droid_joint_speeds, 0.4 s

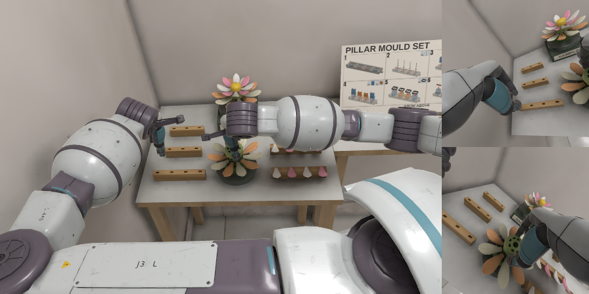R joints 73 -1 -73 90 16 -101 79, 660 262 108, 2 -1 -100, 99 -12 2, 34, tips 21 21 153, 22 93 155, 9 56 78. L joints 108 78 -104 106 -115 47 -141, 683 480 170, 0 0 -100, -100 0 0, 5, tips 21 -40 153, 24 -76 155, 8 -55 93. Torso joints 526. Base. Camera -100 410 928, 68 -10 -72, -25 -96 -11

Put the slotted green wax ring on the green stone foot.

[0.04, 0.02, -0.10, -0.01, 0.02, 0.04, 0.05, 0.84, 0.000, 0.000, 0.000, 0.000, 0.000, 0.000, 0.000, 0.000, 0.000, 0.00, 0.00, 0.00, 0.00, 0.00, 0.00, 0.00, 0.96, 0.000, 0.000, 0.000, 0.000, 0.000, 0.000, 0.000, 0.000, 0.000, -0.001, 0.000, 0.000, 0.000]
